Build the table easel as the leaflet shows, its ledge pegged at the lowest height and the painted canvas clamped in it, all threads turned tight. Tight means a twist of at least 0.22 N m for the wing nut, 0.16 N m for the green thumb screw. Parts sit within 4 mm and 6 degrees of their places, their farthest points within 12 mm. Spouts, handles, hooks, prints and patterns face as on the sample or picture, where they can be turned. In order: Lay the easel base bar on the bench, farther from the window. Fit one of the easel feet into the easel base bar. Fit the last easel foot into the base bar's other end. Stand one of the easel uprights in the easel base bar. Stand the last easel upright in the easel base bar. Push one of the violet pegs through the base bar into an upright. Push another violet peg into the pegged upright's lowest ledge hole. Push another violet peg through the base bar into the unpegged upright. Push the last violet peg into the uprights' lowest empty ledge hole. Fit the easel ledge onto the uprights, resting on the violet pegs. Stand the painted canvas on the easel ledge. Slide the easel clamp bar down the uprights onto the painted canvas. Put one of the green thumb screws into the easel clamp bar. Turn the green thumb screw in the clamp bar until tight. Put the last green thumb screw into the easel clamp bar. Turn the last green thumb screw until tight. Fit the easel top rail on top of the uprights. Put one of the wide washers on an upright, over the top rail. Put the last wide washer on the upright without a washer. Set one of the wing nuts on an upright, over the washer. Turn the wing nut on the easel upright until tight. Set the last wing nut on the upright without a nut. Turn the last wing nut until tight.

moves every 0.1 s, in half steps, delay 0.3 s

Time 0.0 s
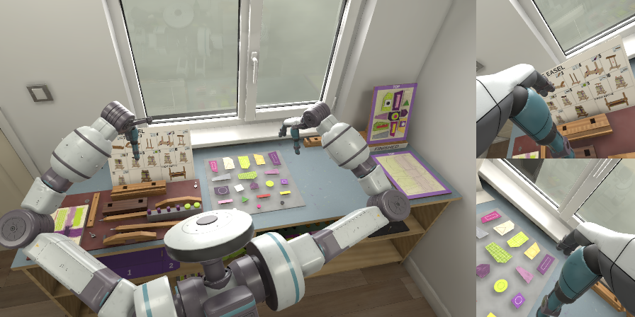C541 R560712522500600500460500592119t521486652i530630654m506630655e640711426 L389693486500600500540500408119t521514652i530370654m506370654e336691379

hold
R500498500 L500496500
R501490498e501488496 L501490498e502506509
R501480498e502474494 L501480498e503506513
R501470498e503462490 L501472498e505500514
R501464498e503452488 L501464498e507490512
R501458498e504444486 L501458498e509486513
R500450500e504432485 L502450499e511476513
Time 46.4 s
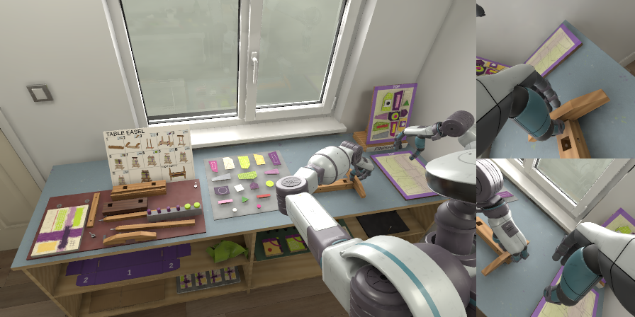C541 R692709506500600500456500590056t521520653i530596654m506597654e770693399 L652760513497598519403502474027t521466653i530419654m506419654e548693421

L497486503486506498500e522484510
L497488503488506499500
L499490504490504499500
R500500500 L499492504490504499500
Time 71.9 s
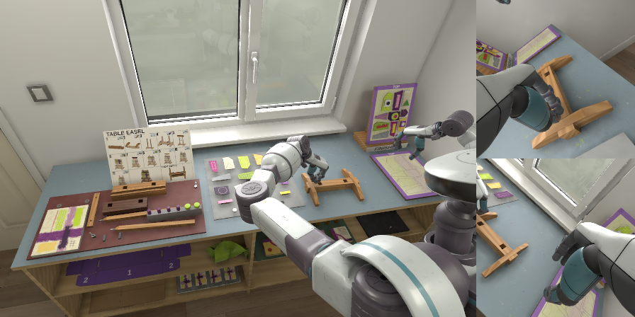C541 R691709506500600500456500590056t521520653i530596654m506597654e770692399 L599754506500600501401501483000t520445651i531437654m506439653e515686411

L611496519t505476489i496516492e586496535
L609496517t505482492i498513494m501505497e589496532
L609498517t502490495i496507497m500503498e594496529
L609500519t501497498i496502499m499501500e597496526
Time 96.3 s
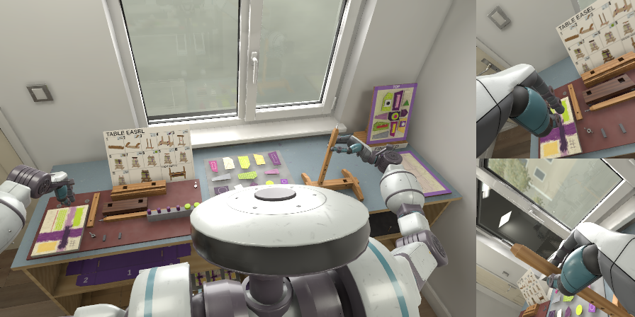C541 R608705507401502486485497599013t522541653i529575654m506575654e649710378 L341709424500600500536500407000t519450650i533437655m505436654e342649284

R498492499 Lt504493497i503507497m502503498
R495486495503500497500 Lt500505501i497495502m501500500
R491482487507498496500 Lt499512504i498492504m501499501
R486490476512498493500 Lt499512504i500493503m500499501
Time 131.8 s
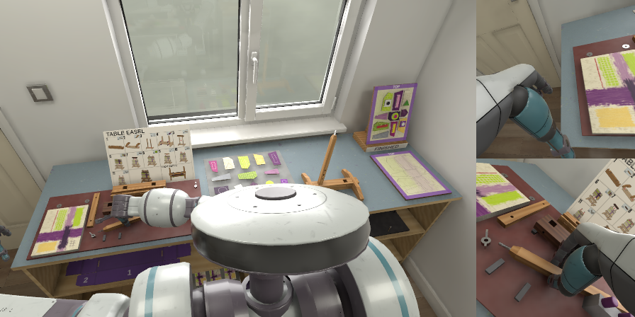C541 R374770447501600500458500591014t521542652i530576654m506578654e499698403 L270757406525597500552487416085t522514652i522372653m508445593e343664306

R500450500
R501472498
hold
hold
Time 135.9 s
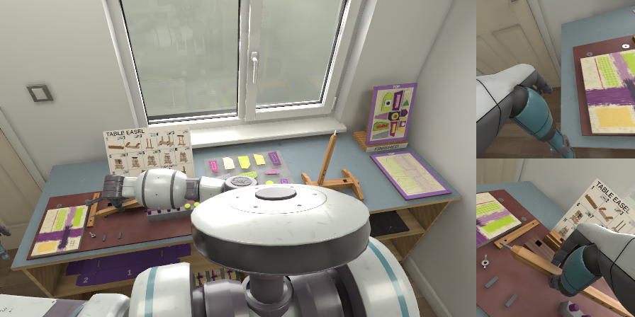C541 R374744447501600500458500591014t521542652i528576654m506577654e501685411 L270757406525597500552487416085t522514652i522372653m508445593e343664306

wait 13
Rt505529489
hold
hold
B500499500
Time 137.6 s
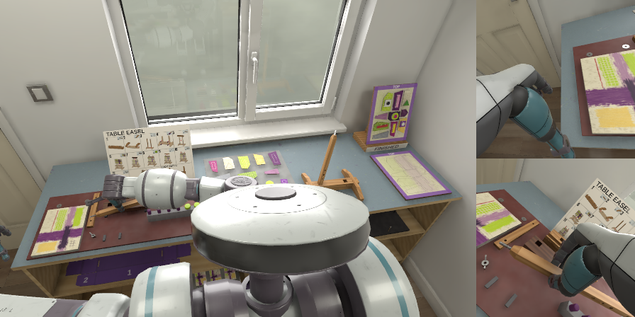C541 R374744447501600500458500591014t521542652i528576654m506577654e501685411 L270757406525597500552487416085t522514652i522372653m508445593e343664306

B500495500
B500490500
B500485500
B500481500
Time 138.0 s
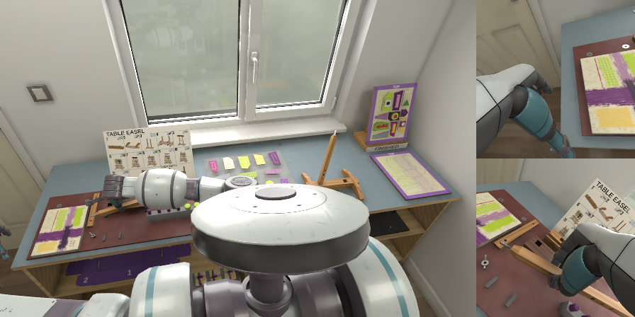C541 R374744447501600500458500591014t521542652i528576654m506577653e501685411 L270757406525597500552487416085t522514652i522372653m508445593e343664306

B501477500
B501473500
B500470500
B500467500
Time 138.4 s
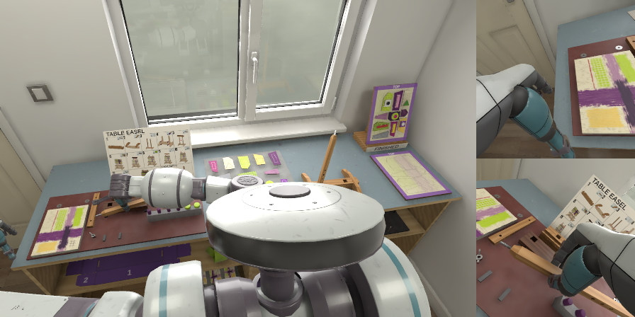C541 R382744449501600500458500591014t521542652i528576654m506577653e509685413 L278757408525597500552487416085t522514652i522372653m508445593e351664308

B501465500
B501463500
B500461500
B500460500
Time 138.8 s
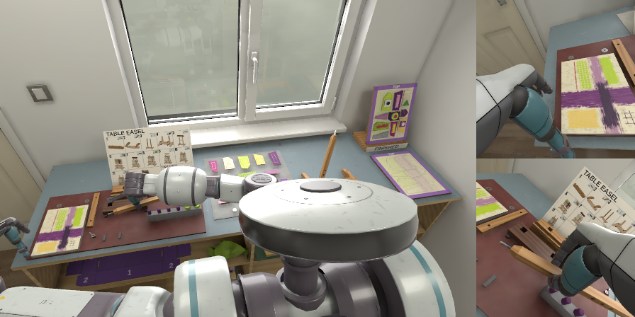C541 R393745451501600500458500591014t521542652i528576654m506577653e518685415 L289757410525597500552487416085t522514652i522372653m508445593e361664310

B501460500
B501461500
B501462500
B500463500
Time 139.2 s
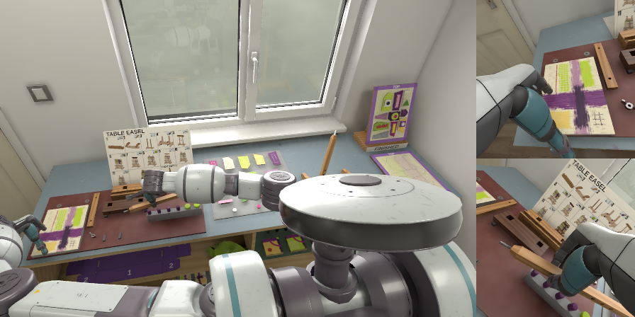C541 R411744455501600500458500591014t521542652i528576654m506577653e538685420 L307757414525597500552487416085t522514652i522372653m508445593e380664314

B500465500
B500468500
B501471500
B501474500
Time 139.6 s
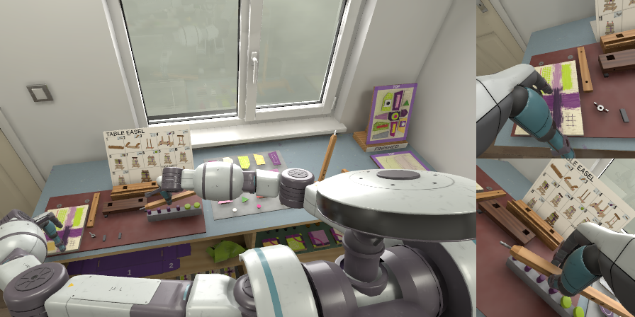C541 R426744459500600500458500591014t521542652i528576654m506577653e553685423 L322757418525597500552487416085t522514652i522372653m508445593e395664318

B501478500
B500482500
B500487500
B500491500
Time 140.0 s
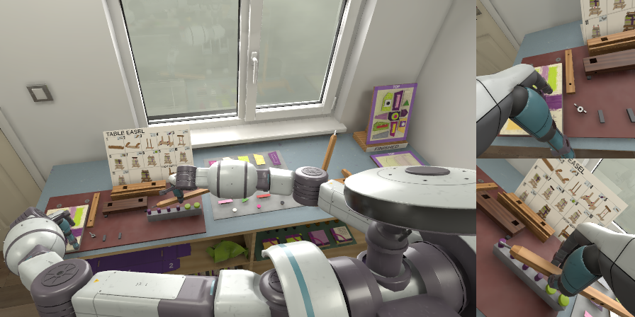C541 R437744461500600500458500591014t521542652i528576654m506577653e564685425 L333757420525597500552487416085t522514652i522372653m508445593e406664320

hold
hold
hold
hold
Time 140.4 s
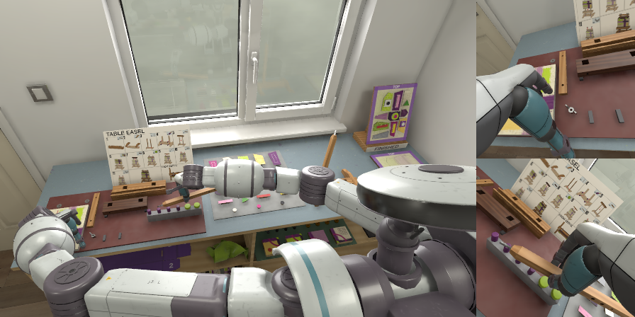C541 R441744462500600500458500591014t521542652i528576654m506577653e567685426 L337757421525597500552487416085t522514652i522372653m508445593e410664321

hold
hold
hold
hold
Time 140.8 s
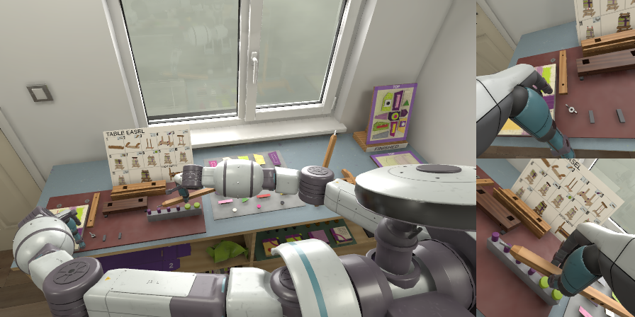C541 R441745462501600500457500591014t521542652i528576654m506577653e567685426 L337757421525597500552487416085t522514652i522372653m508445593e410664321

hold
hold
hold
hold
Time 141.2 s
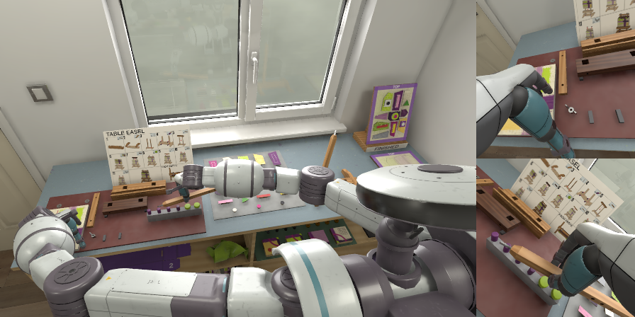C541 R441744462501600500458500591014t521542652i528576654m506577653e567685426 L337757421525597500552487416085t522514652i522372653m508445593e410664321

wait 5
R504498501500500500500
R520490503499500504500
R540482506496500507500e556490538
R567470512494500513500e590480559
R589460516491502516500e616486562
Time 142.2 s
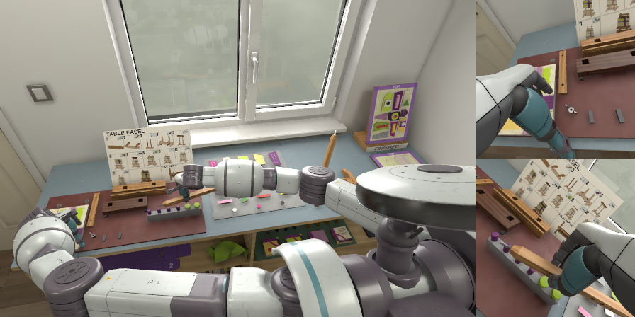C541 R441744462500600500457500591014t521542652i528576654m506577653e568685426 L337757421525597500552487416085t522514652i522372653m508445593e410664321

R603456517491502518500e633516552
R606454516491500518500
R608456514491500518500
R606450514491502518500
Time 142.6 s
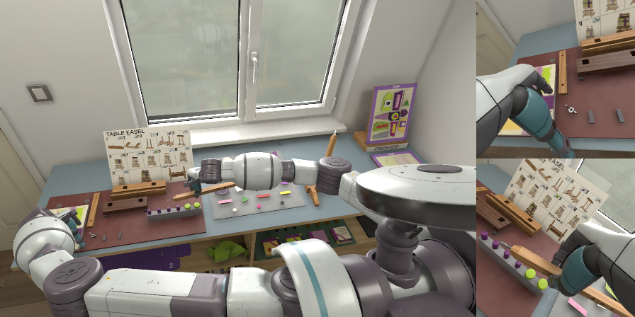C541 R458736465488599496458499591014t521542652i528576654m506577653e591684439 L337757421525597500552487416085t522514652i522372653m508445593e410664321

R607454512489502518500e632512517
R607454512491502518500e630508510
R608454512491502518500e630506502
R609456510491502518500e628506495
